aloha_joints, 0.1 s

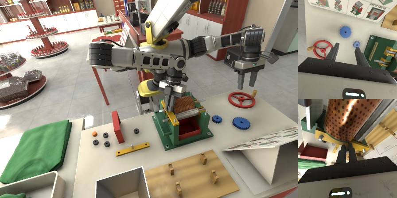R joints 121 12 -105 119 -78 87 -32, 334 -45 192, 24 -25 -94, 73 69 0, 9. L joints 129 83 -107 128 -82 96 48, 344 327 233, 20 1 -98, 4 -100 0, 50. Torso joints 380. Base. Camera 810 -192 661, -77 10 -63, 21 97 -11
[2.250, 1.449, -1.875, 2.241, -1.429, 1.671, 0.829, 0.46, 2.108, 0.209, -1.833, 2.075, -1.356, 1.513, -0.563, 0.09, 0.380, 0.000, 0.000, 0.000]

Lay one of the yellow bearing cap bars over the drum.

[2.251, 1.449, -1.875, 2.241, -1.429, 1.672, 0.829, 0.46, 2.104, 0.207, -1.835, 2.077, -1.361, 1.510, -0.559, 0.00, 0.380, 0.000, 0.000, 0.000]
